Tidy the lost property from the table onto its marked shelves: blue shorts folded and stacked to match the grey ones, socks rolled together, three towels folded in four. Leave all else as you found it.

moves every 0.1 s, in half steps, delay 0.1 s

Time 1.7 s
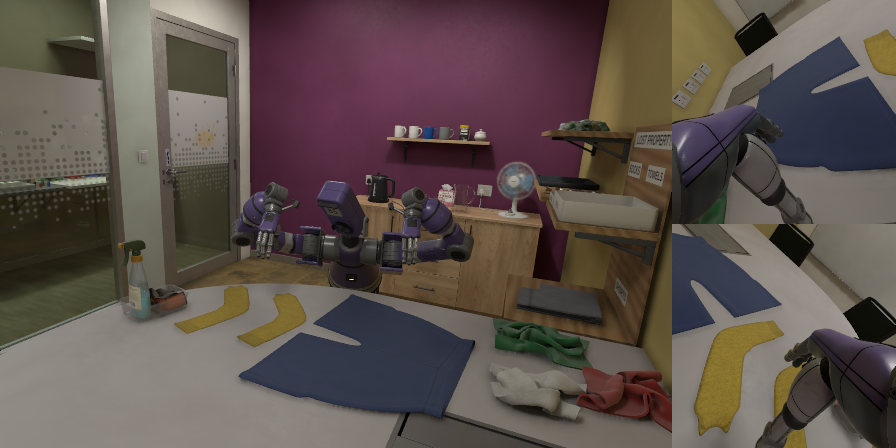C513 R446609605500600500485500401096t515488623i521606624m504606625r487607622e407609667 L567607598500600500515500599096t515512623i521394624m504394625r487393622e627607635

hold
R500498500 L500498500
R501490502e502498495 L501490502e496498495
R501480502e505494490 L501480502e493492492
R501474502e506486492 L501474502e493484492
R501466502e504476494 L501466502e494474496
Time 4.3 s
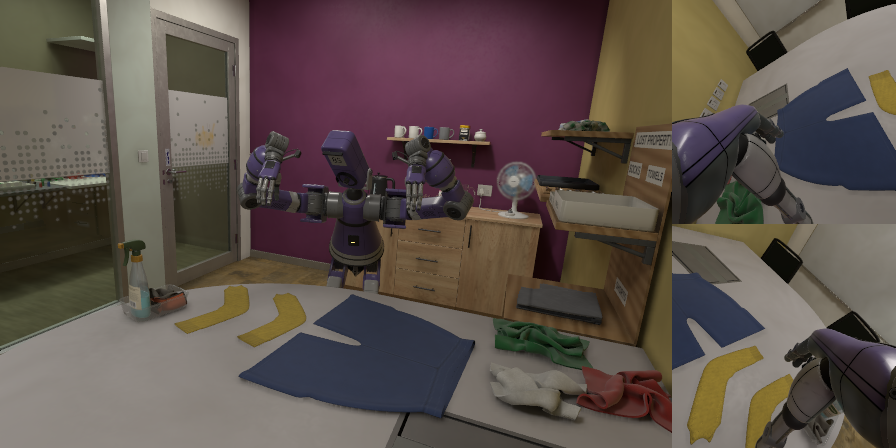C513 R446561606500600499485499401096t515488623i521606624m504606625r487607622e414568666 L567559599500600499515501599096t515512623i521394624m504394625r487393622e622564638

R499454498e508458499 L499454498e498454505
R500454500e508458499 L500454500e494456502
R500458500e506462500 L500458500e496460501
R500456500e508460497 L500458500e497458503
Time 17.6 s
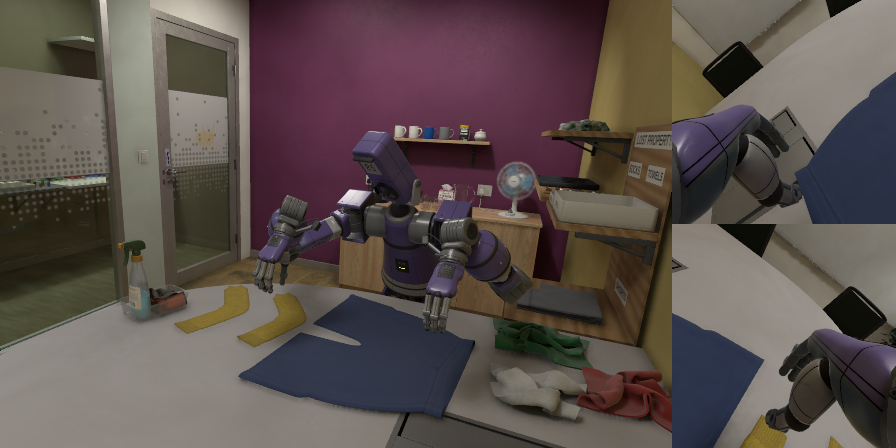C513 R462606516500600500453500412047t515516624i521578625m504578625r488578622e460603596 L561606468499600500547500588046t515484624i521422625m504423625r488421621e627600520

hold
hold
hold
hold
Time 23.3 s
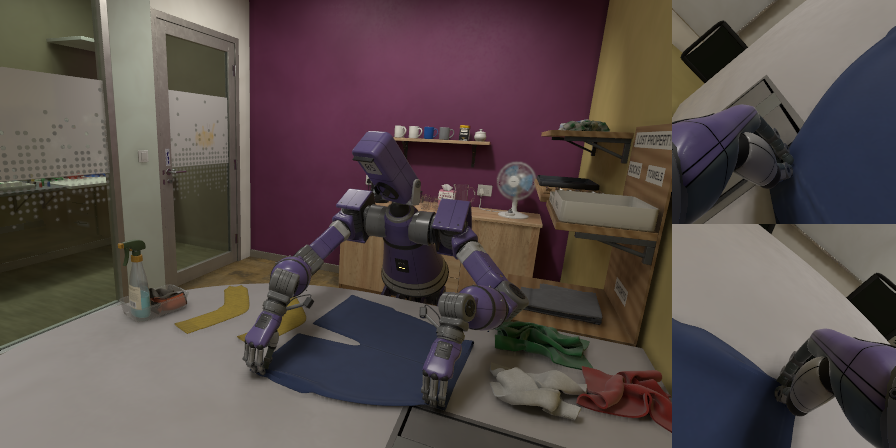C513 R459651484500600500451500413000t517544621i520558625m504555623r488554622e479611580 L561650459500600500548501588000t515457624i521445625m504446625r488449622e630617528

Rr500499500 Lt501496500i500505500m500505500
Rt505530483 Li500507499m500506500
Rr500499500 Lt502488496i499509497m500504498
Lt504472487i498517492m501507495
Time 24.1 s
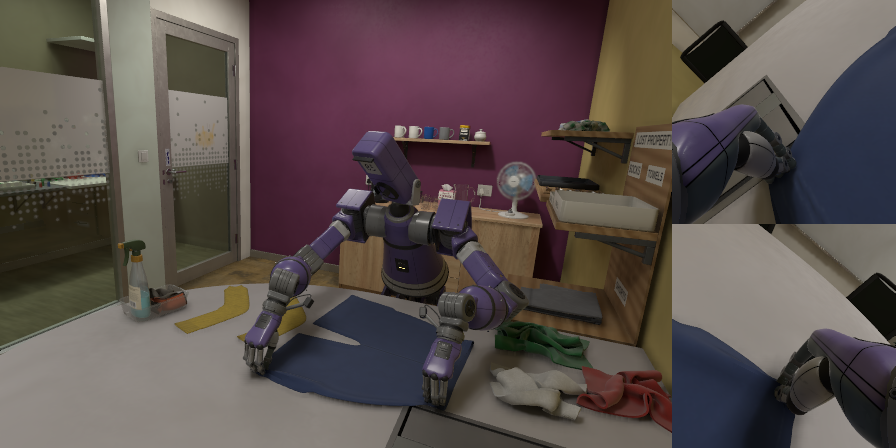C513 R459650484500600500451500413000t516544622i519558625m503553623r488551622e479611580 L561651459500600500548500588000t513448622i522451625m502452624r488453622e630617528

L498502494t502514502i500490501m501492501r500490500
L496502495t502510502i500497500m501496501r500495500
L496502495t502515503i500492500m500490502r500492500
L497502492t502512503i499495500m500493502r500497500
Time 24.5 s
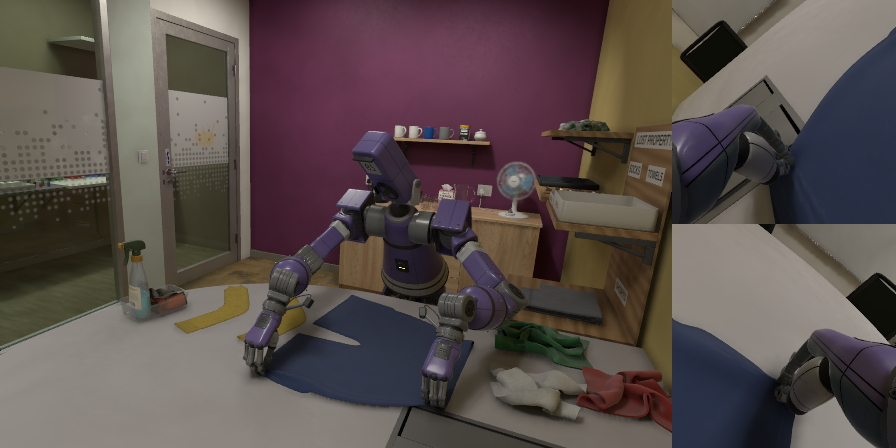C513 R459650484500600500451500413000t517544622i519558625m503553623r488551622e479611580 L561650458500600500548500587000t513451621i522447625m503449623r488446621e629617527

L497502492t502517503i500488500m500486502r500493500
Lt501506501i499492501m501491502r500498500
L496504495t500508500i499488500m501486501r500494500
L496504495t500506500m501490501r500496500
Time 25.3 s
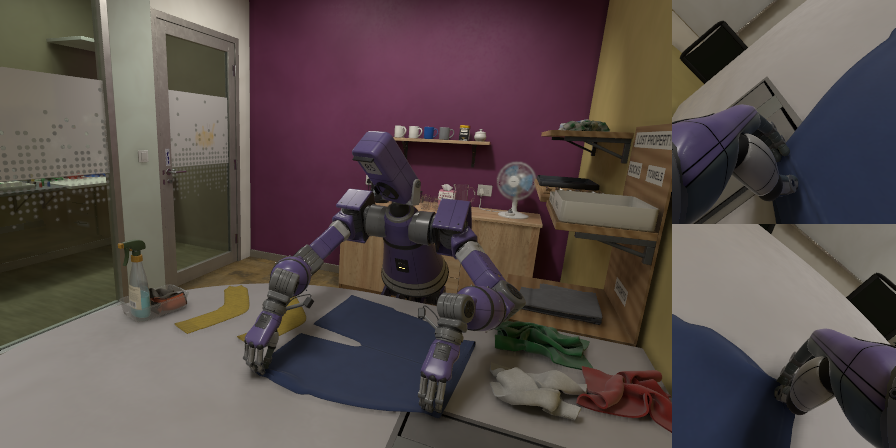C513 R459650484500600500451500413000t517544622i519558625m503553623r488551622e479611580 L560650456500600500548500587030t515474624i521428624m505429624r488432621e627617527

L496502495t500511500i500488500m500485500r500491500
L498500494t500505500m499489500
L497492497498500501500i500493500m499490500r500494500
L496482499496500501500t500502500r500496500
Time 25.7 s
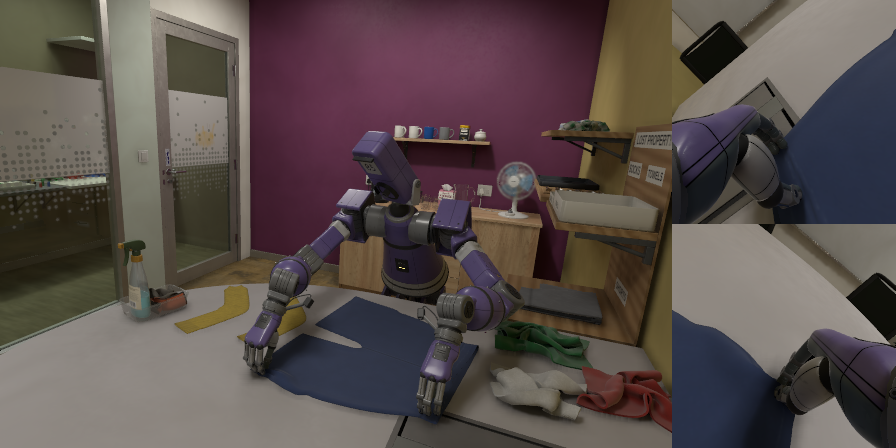C513 R459650484500600500451500413000t517544622i519558625m505554623r488551622e479611580 L559650456500600500548500587055t515485624i521415624m505415624r487423621e626617526

L494476502494500502500t500498500i500500501m499495500
L494476502494500502500t500491500i500507501m500503501r500499500
L496486501t500501501i500504501m500502501r500499500
Lt500503500i500505500m500505500
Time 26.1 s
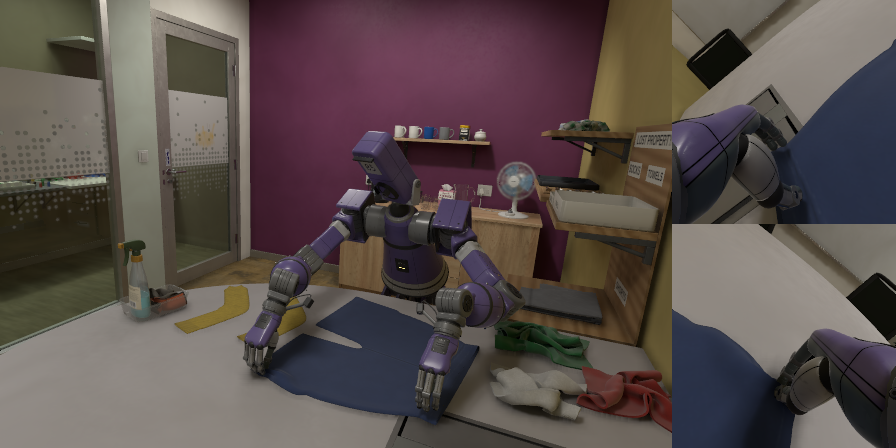C513 R459650484500600500451500413000t517544622i519558625m505554623r488551622e479611580 L558646456498600496548504587057t515483624i521414625m504409625r487420621e626616526

L500500500i500503500m500505500
L500500500m500505500
Lt500499500i500503500m500505500r500501500
L494506494501502502500t500499500m500505500
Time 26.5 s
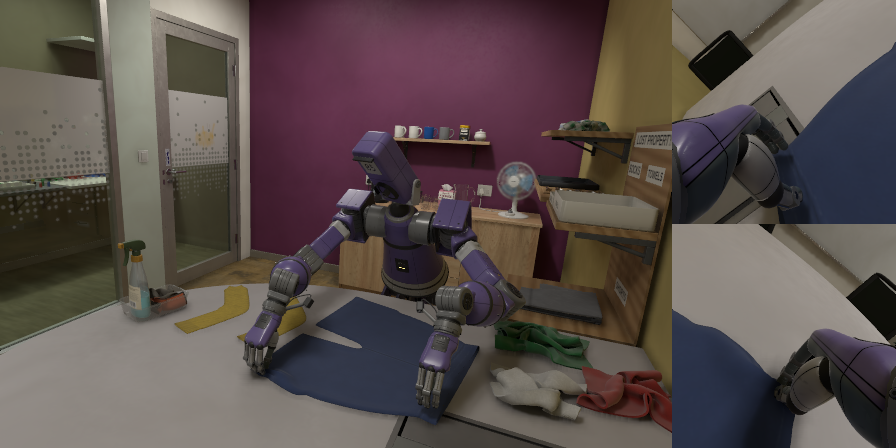C513 R459650484500600500451500413000t517544622i519558625m505554623r488551622e479611580 L558645456498600496548504587053t515486624i521419625m504416625r487419621e626616526

L488514489501504502500t500495500i500502500m500501500r500502500
L485516486498506501500t500499500m500502500r500502500
L485514488t500497500i500502500
L491512493t501490499i500507500m500504500
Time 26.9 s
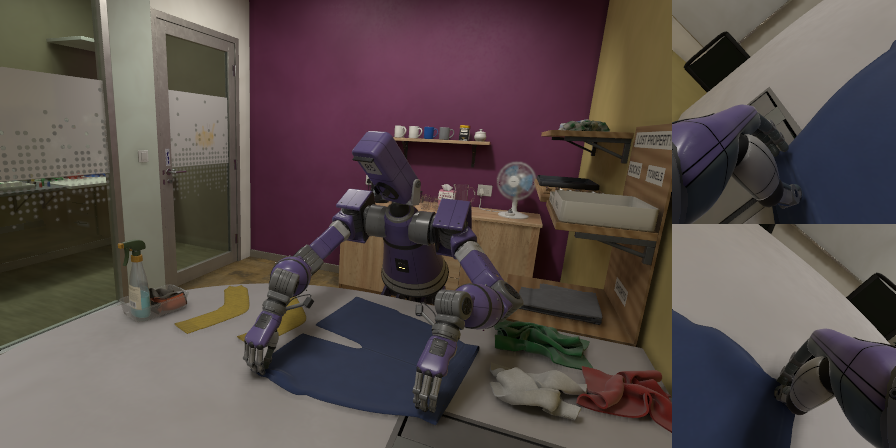C513 R459650484500600500451500413000t517544622i519558625m505554623r488551622e479611580 L556647454497600496551505586048t515483624i520422625m504419625r487421621e624616526

L497510497t500499500i500501500m500501500
L499510498t500503500i501498500m500501500
L500510500500502500500
L500510500
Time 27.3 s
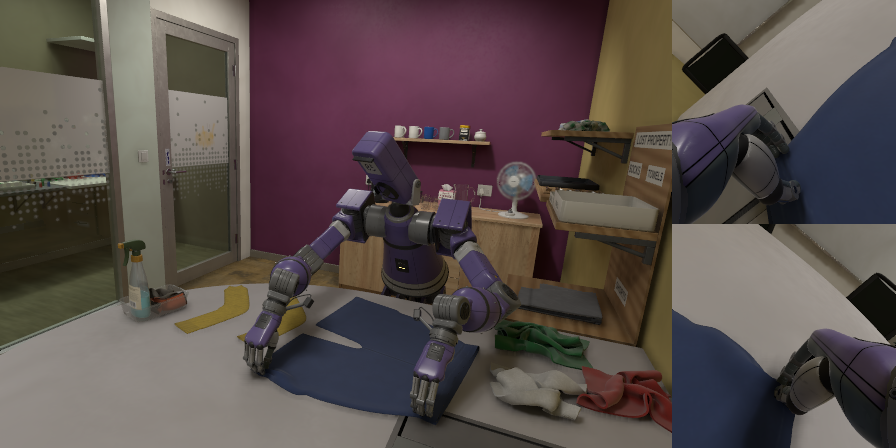C513 R459650484500600500451500413000t517544622i519558625m505554623r488551622e479611580 L555649453497600495551505586042t515481624i521424625m504422625r487422621e623617526

L500508500
L500506500
Lt500499500i500502500m500502500r500502500
Lt500494500i499504500r500506500
Lt501487498i499508499m500503499
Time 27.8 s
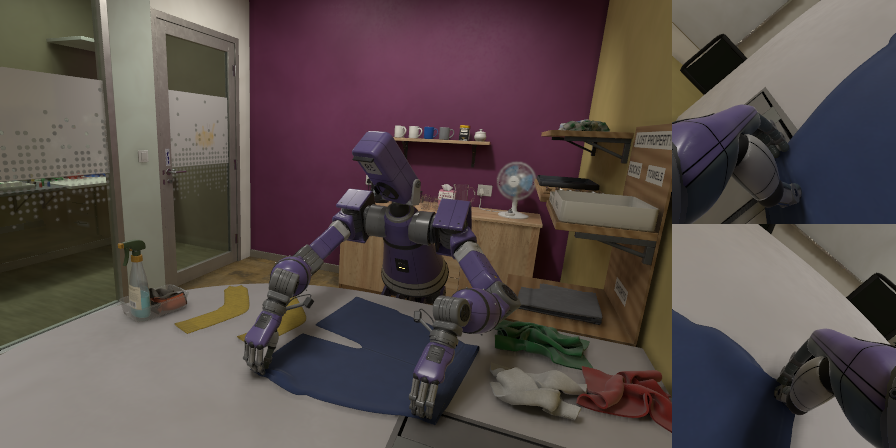C513 R459650484500600500451500413000t517544622i519558625m505554623r488551622e479611580 L555650453497600495552505585045t515483624i521422625m504423625r487422621e623617526

Lt501482497i499510498m500505499r500505500
Lt501482496i500510498m500506499r500504500
Lt501487497m500505500r500504500
Lt500493499i500502500r500504500
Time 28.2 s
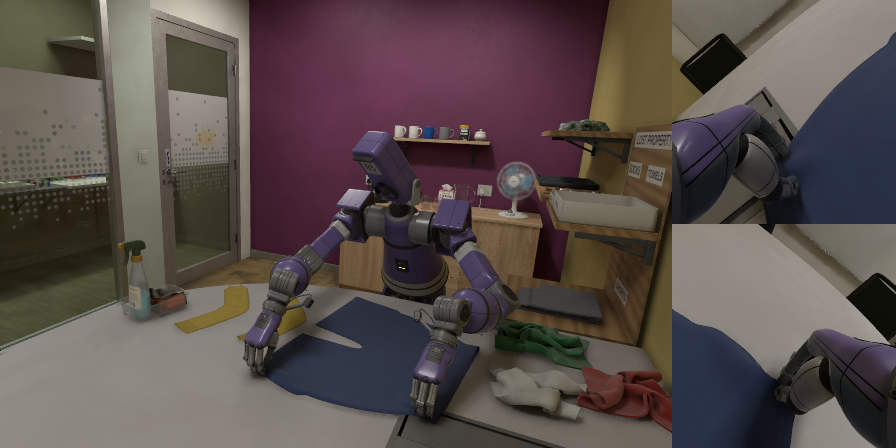C513 R459650484500600500451500413000t517544622i519558625m505554623r488551622e479611580 L555650453497600496552505585026t516471623i520433624m504428624r487429621e623617526

Lm500503501r500504500
Lt499503502i500499501r500504500
Lt500500501i500501501m500503500
Lr500503500
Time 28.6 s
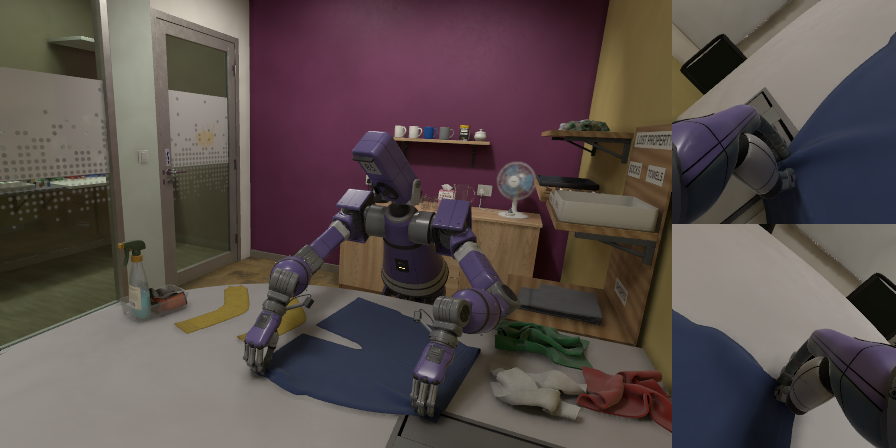C513 R459650484500600500451500413000t517544622i519558625m505554623r488551622e479611580 L555650453497600495552505585016t516465622i520435624m504432625r487433622e623618526

Lt500494498i500506499m500504499r500503500
Lr500503500
Lt501488496i500508498m500505499r500503500
Lt501487496i500507498m500505499
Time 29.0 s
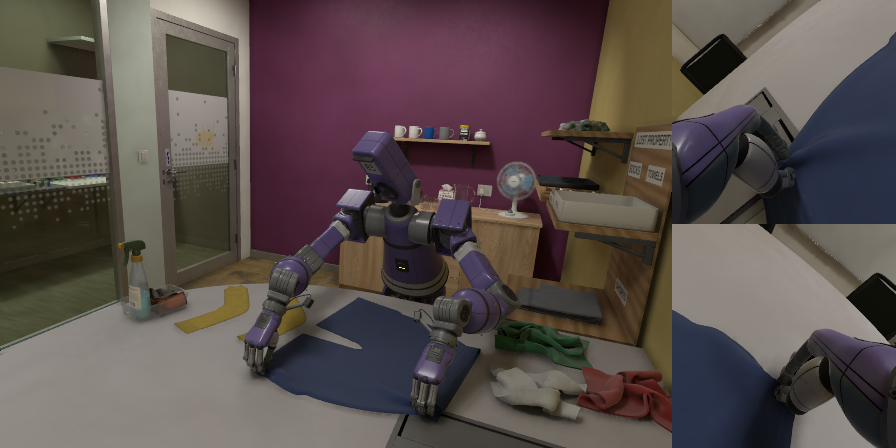C513 R459650484500600500451500413000t517544622i519558625m505554623r488551622e479611580 L555650453497600495552505585010t516463621i520439624m504435624r487437622e623618526

Lt502479491i500512496m500507498r500502500
Lt502479490i500513495m500507498r500502500
Lt503475487i499516493m500508497r500502500
Li499517493m500508497r500502500
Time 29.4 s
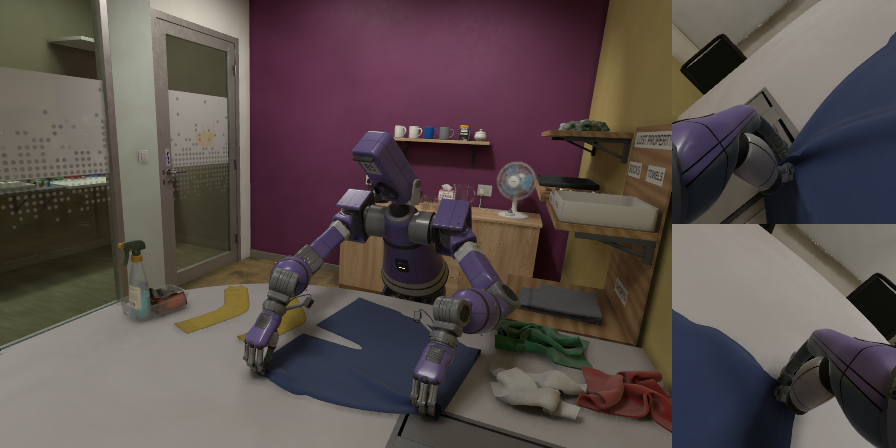C513 R459650484500600500451500413000t517544622i519558625m505554623r488551622e479611580 L555650453497600495552505585002t517457620i521441624m504439623r487440622e623618526

Lt503474486i499518493m500509497r500502500
Li499519493r500502500
Lt503473485i499520492m501509497r500502500
Li499521492m501509497r500502500
Lt503472485m501509497r500502500
Li499522491m500510496r500502500
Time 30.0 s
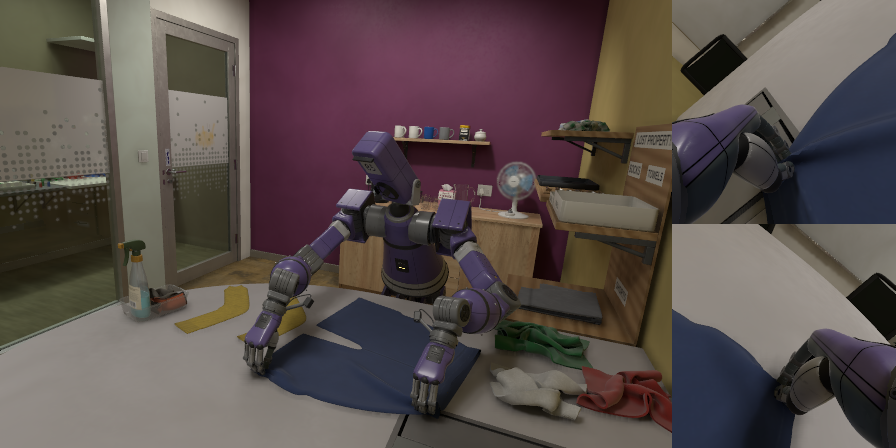C513 R459650484500600500451500413000t517544622i519558625m505554623r488551622e479611580 L555650453497600495552506585000t518456621i521441625m504441624r487443622e623618526

Lt502472484r500502500
Lt502472484i503523490m501510496r500502500
hold
Li502524490
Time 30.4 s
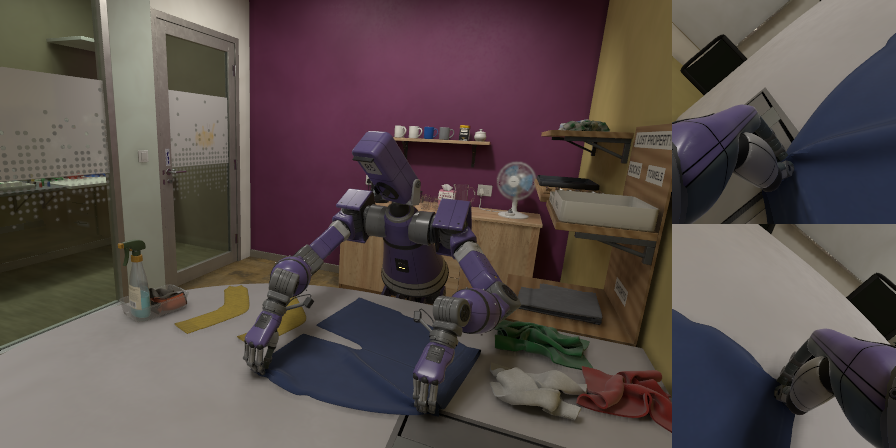C513 R459650484500600500451500413000t517544622i519558625m505554623r488551622e479611580 L555650453497600495552506585000t518455621i517440625m504443624r487445622e623618526

Lt500471484r500501500
hold
Lt499471483m500508496r500501500
R502502499 Lt498470482i495525489m500509496r500501500
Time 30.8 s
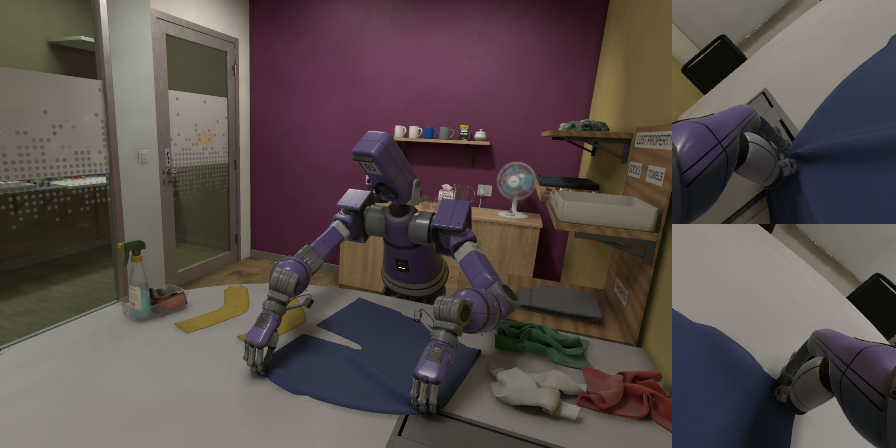C513 R459650484500600500451500413000t517544622i519558625m505554623r488551622e479611580 L555650453497600495552506585000t523455622i524440626m505445623r487447622e623618526

R502486499 L500496500r500501500
R501466502500502500500 L501484502r500501500
R501452504e485480501 L501474504r500501500
R502452506 L503470503t498469482r500501500
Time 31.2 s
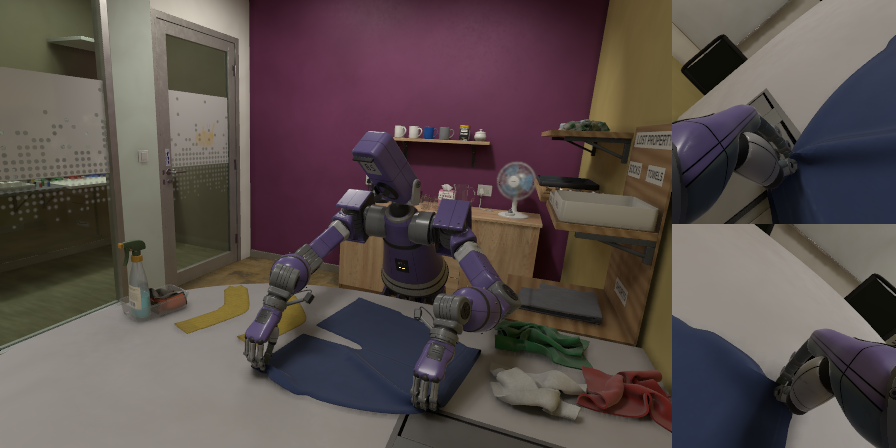C513 R460646484500600500451500413000t517544622i519558625m505554623r488551622e478610580 L555648453497600496552505585000t523455622i524441626m505447623r487448622e623617526

R505452507 L503470503i495525488
R507452513500502500500 L504472505500502500500i495526488
R509450514 L505472507m500508496r500501500
R510450516 L505472509
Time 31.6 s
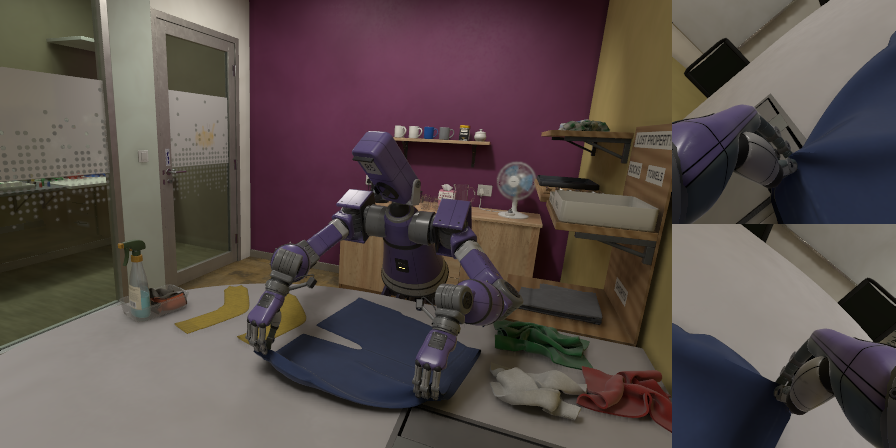C513 R461636487500600500450500413000t517544622i519558625m505554623r488551622e475607581 L556642454497600495553505585000t522455622i523440626m505447623r487449622e624615525

R511452519502502499500 L508472512
R516450526 L512472515
R519448529500502500500 L512470517500502500500
R520448531 L512470517i497527488
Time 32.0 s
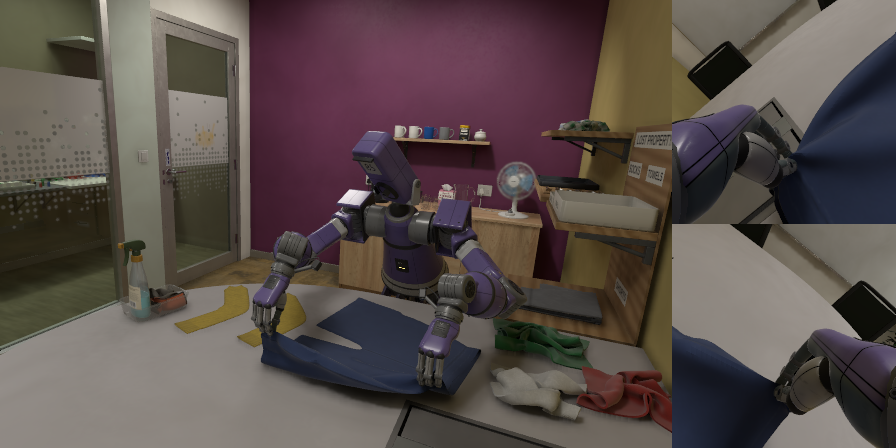C513 R464625491500600500449500414000t517544622i519558625m505554623r488551622e473605582 L558636457497600495553506585000t522455622i523440626m505448623r487450622e627613525

R521452535 L513472519
R525456540501502497500 L514476521
R525458542 L516476522502502499500
R527458541502502499500 L517476524
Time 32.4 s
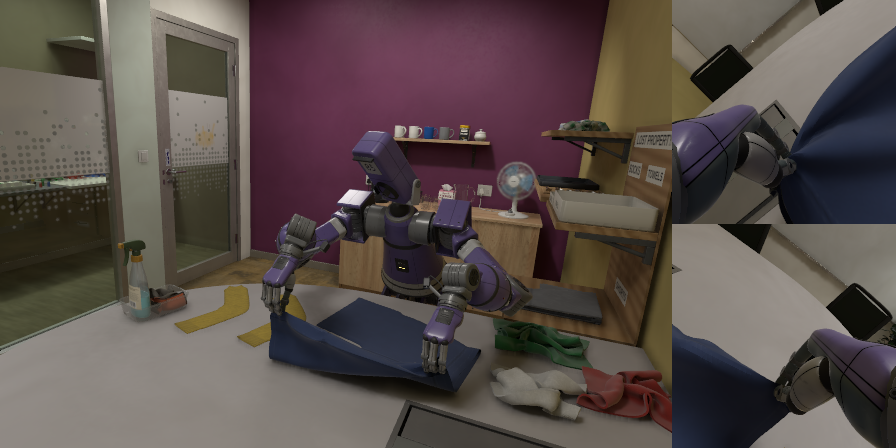C513 R469615499500600499448500415000t517544622i519558625m505554623r488551622e470604584 L560630461497600495554506584000t521455622i521440626m504448623r487450622e630612525

R529462545e486492509 L518478526
R532466548502502499500e487494511 L518482528e531488508
R533468552e487492511 L519482529500502500500
R533468552500502500500e481482513 L521482529
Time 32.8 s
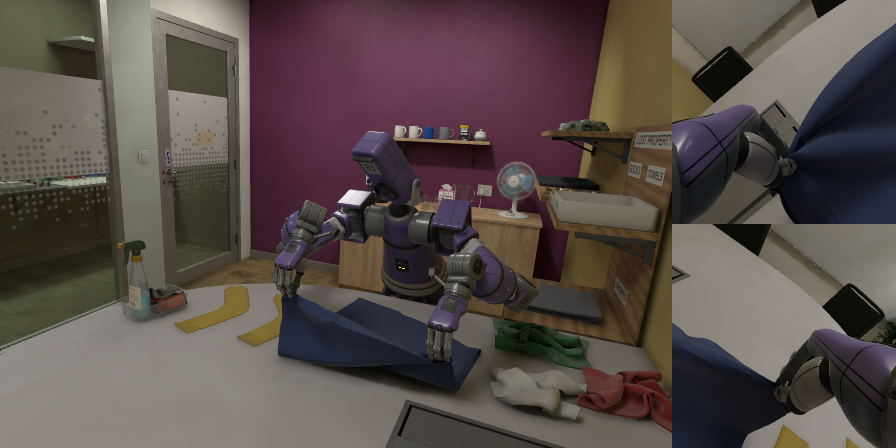C513 R475607509500600499447500415000t517544622i519558625m505554623r488551622e467603587 L564625467497600495554505584000t521455622i520440626m504448623r487450622e636609526

R534472554e471472521 L521486531
R537478557502502499500e468466524 L522486532
R538480559e472464523 L522488532
R537482557502502499500e477466519 L522490532502502499500
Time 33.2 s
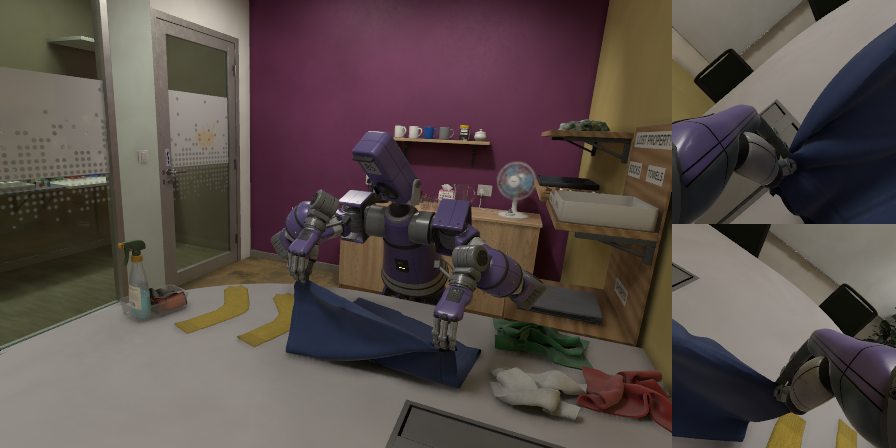C513 R483601521500600499445499416000t517544622i519558625m505554623r488551622e462598591 L569622474497600495555506583000t521454622i520440626m504448623r487450622e642607529

R540486560e476460521 L522492532
R540492560e475454526 L522496532
R539492563501502497500e476450528 L523496534
R537494557e481452524 L522498532500502500500
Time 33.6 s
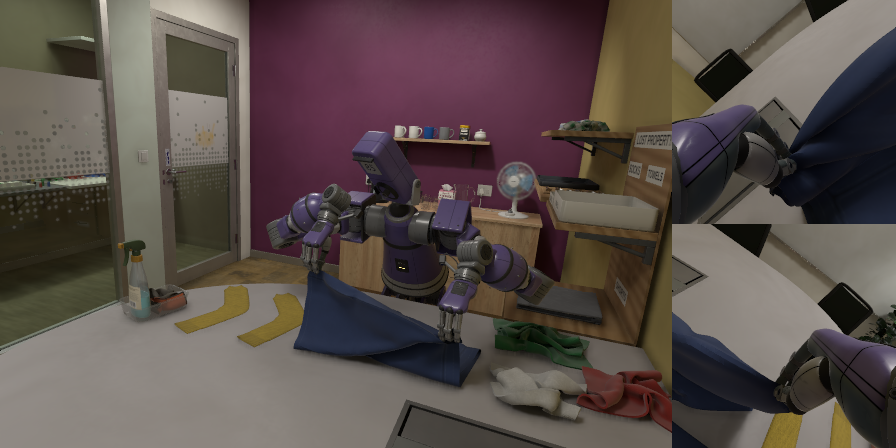C513 R491599534499600499445499417000t517544622i519558625m505554623r488551622e457590596 L574621481497600496556505583000t521454622i520440626m504448623r487450622e649605533

R524498538e490468514 L516500522
R509498514
L500500500
R499500498502500499500
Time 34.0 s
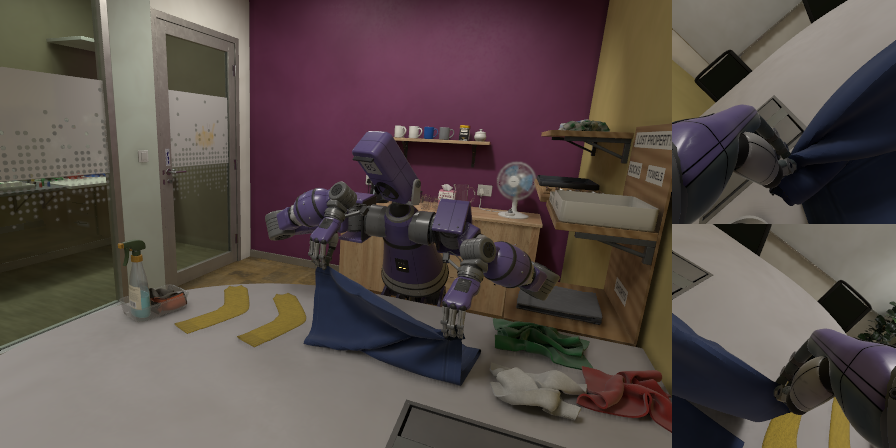C513 R496598540500600499444499417000t517544622i519558625m505554623r488551622e454584599 L577621484497600495556505582000t521454622i520440626m504448623r487450622e655603536

hold
hold
R499500498 L499500498 B499500500
R499500496 L499500496 B498500500
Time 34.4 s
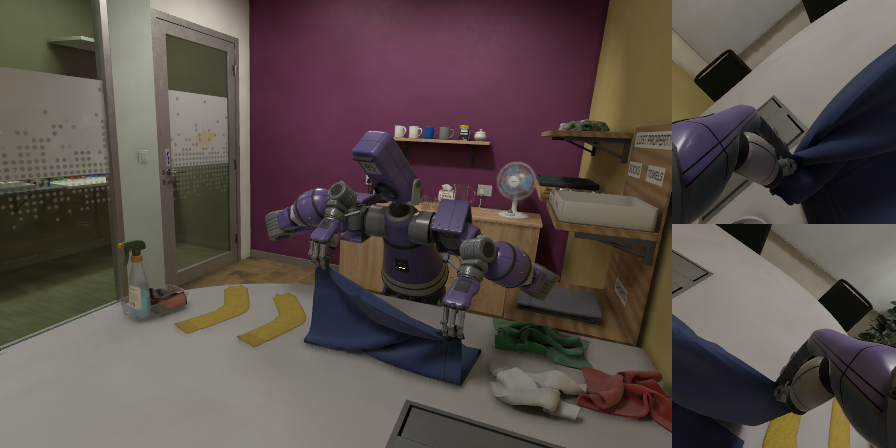C513 R496598540500600500444500417000t517544622i519558625m505554623r488551622e454584599 L576621484497600496556505582000t521454622i520440626m504448623r487450622e654603536

R498500494 L500498494 B497500500
R497500492 L499498492 B496499499
R499500490 L499500490 B494499499
R496500489 L496500489 B493499499
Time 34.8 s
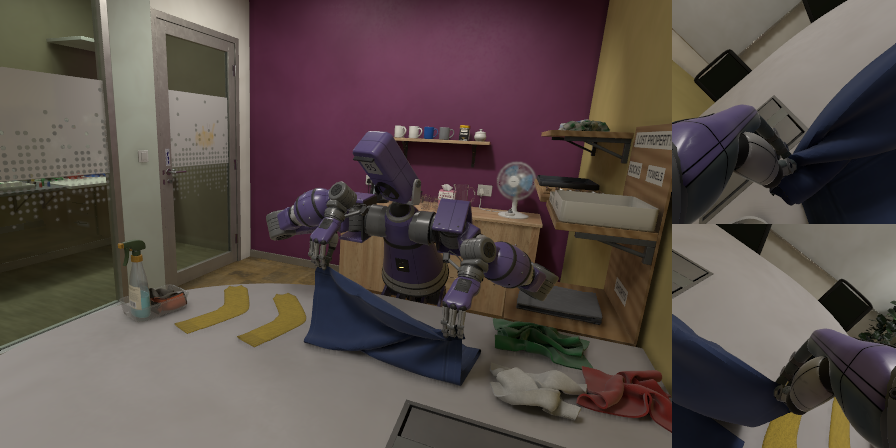C513 R496598540500600500444500417000t517544622i519558625m505554623r488551622e455584600 L576621484497600496557505582000t521454622i520440626m504448623r487450622e654604536

R495498487 L498500488500498500500 B492500499
R496498482 L497500484 B491500499
R495500480 L496500482 B491499499
R495500479 L495500480 B490499498
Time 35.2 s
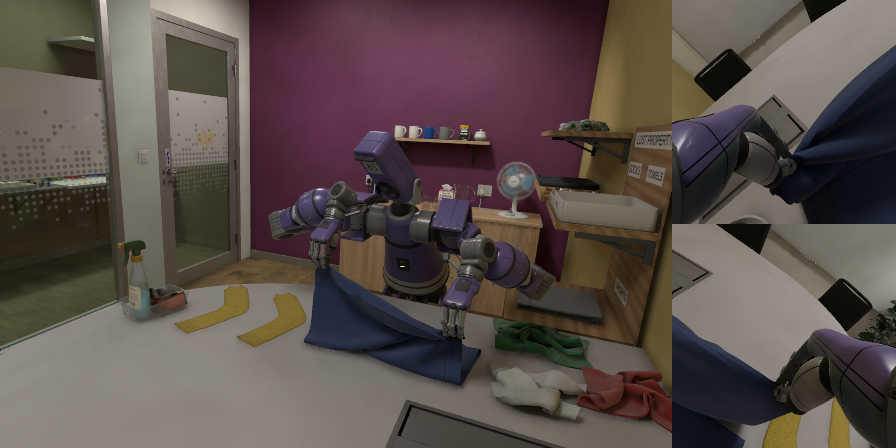C513 R496598540500600500444500417000t517544622i519558625m505554623r488551622e457584602 L577621484497600496556505583000t521454622i520440626m504448623r487450622e653604538

R493500479 L493500481 B489499498
R494498477 L495498479 B488499498
R493498475498498501500 L494498477498498501500 B487499498
R491500474 L493500475 B486499498
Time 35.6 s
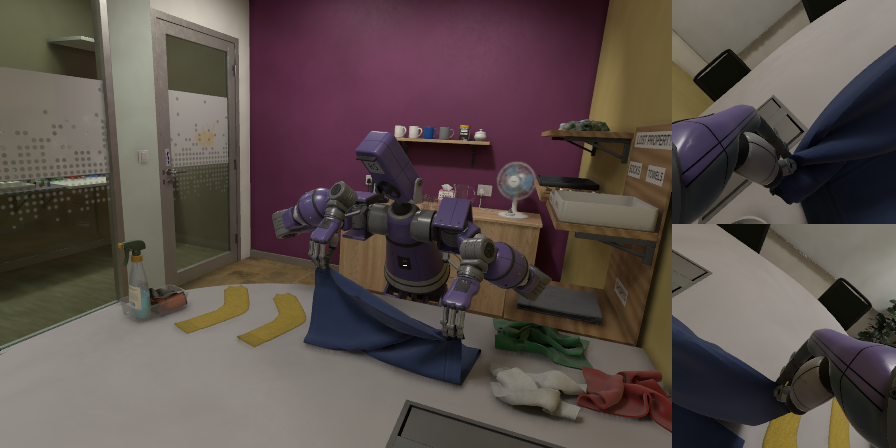C513 R496598540500600500443500418000t517544622i519558625m505554623r488551622e459584606 L576621484497600496556505582000t521455622i520440626m504448623r487450622e651605540

R491500474 L495500474 B485499498
R492500471 L494500472 B484499498
R492500471 L493498473 B484499498
R491500467500498500500 L492500471500498500500 B484499498
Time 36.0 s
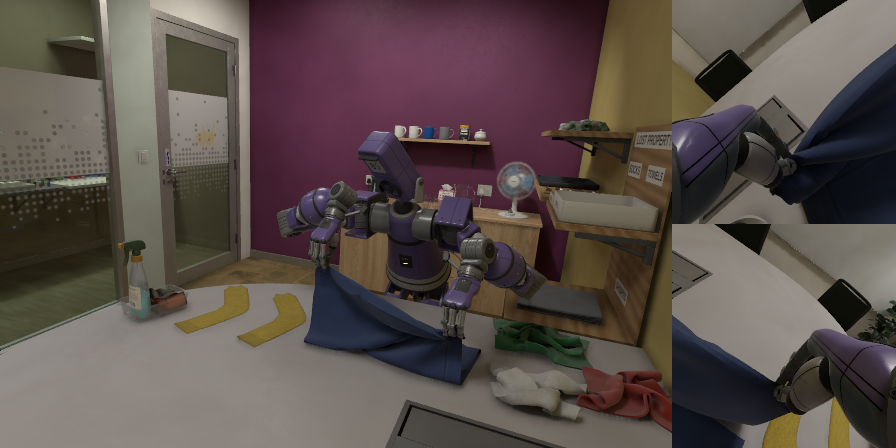C513 R496598541500600500443500418000t517544622i519558625m505554623r488551622e463583610 L577621484497600495556505582000t521454622i520440626m504448623r487450622e649606543

R491498469 L494500472 B484499497
R491500467 L493500468 B484499497
R491500467 L492500471 B483499497
R491500467 L492498471 B483499498
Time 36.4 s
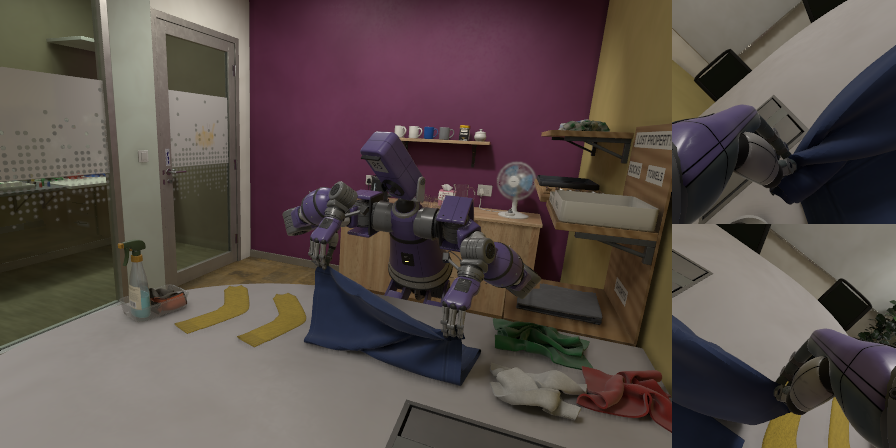C513 R496598541500600500444500417000t517544622i519558625m505554623r488551622e468583615 L577620485497600496556505582000t521454622i520440626m504448623r487450622e646606546

R491500467e509490488 L493500468500498500500 B482499498
R491500467498498501500 L493498468 B483499498
R491498467 L492500471 B483499497
R489500468 L491500469 B483499497
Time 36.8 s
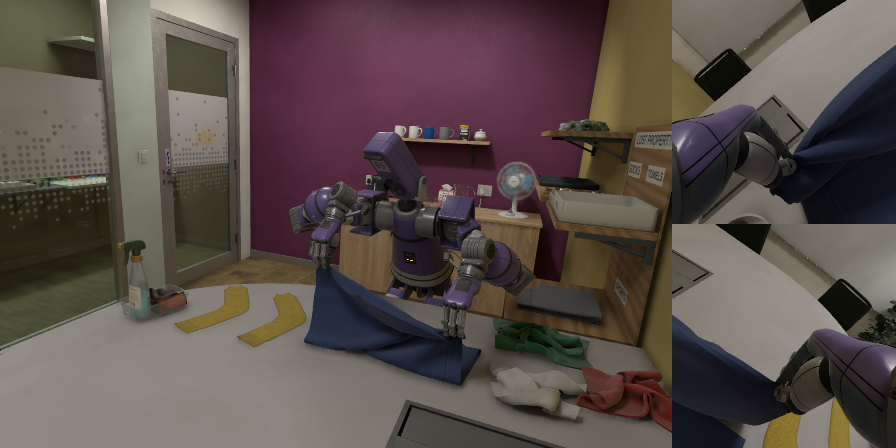C513 R496598541500600500444500417000t517544622i519558625m505554623r488551622e473582619 L577620485497600496556505582000t521454622i520440626m504448623r487450622e644606550

R491500467 L492500471498498501500 B483499497
R491500469500498500500 L492498471 B483499498
R491500469 L494500470 B484498498
R491500469 L492500471 B484498498
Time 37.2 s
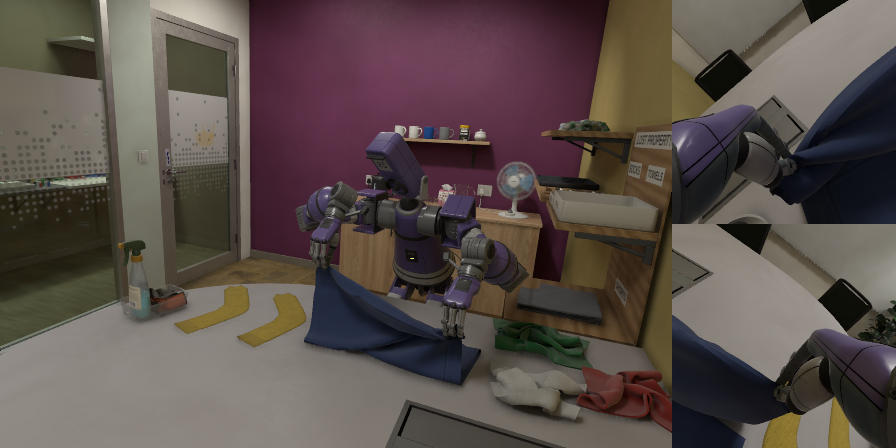C513 R496598541500600500444500417000t517544622i519558625m505554623r488551622e479581623 L577621485497600496556505582000t521454622i520440626m504448623r487450622e641605554

R489500470 L493500473500498500500 B485499498
R492500471 L493500475 B485499498
R493498473 L495500474 B486499498
R494498477 L494498477 B487499498
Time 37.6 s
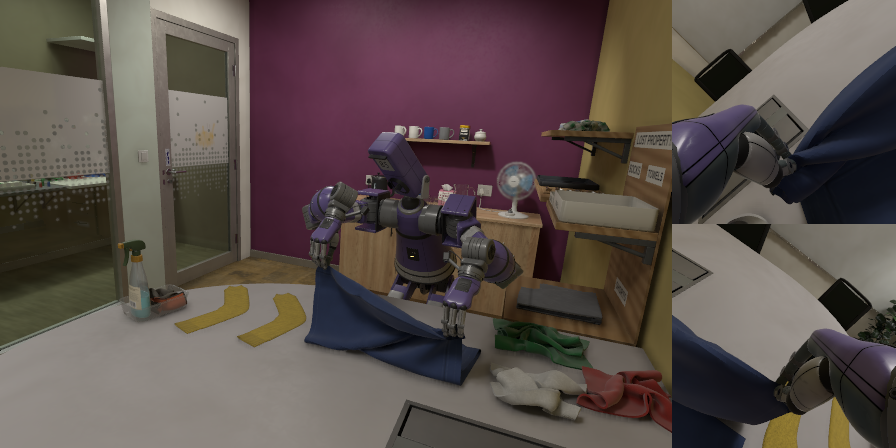C513 R497598541500600500444500417000t517544622i519558625m505554623r488551622e485580626 L577621485497600496556505582000t521454622i520440626m504448623r487450622e638603558

R491500475 L495498479 B488500498
R494500477500498500500 L495500480 B489500498
R493500479 L495500480500498500500 B489499498
R493500481 L496500482 B490499499
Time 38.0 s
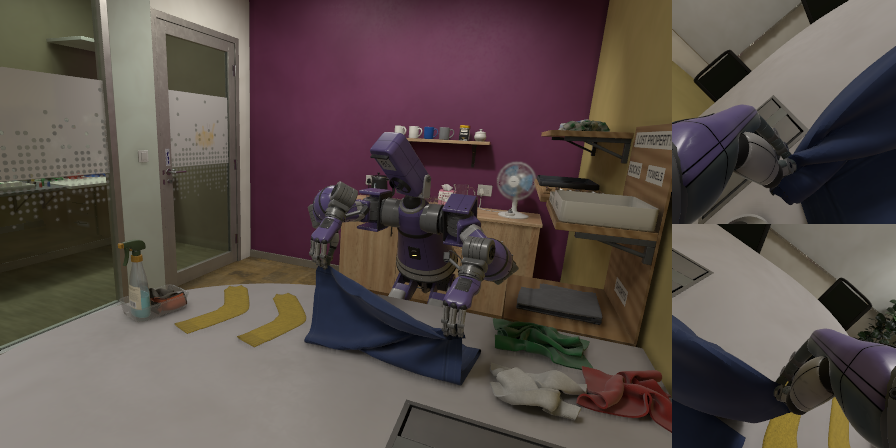C513 R496598541500600501444501417000t517544622i519558625m505554623r488551622e490579629 L577621485497600496557505582000t521454622i520440626m504448623r487450622e635601561

R495500485498500501500 L495498485 B491499499
R497500486 L497500486 B492499499
R497500486 L498502488 B493500499
R497498491 L497498491 B495500499
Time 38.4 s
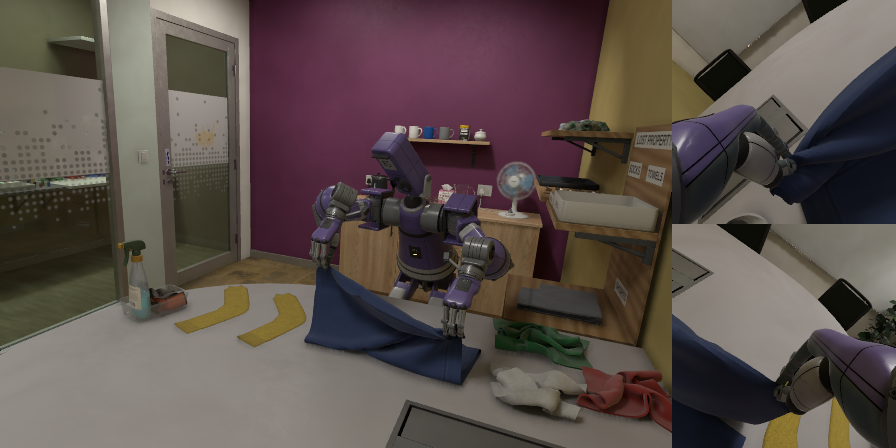C513 R497598542500600500444500417000t517544622i519558625m505554623r488551622e494578631 L577621486497600496556505582000t521455622i520440626m504448623r487450622e633599564

R497500491 L497500492 B496500499
R497500492 L498502494 B497500499
L499500496 B498500500
hold
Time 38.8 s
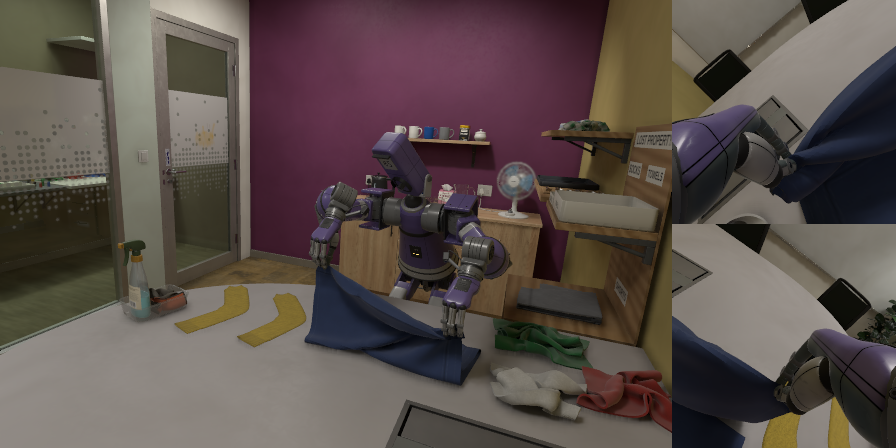C513 R496598542500600500443500418000t517544622i519558625m505554623r488551622e496577631 L577621486497600496557505582000t521455622i520440626m504448623r487450622e632598565

hold
hold
R500500500
hold
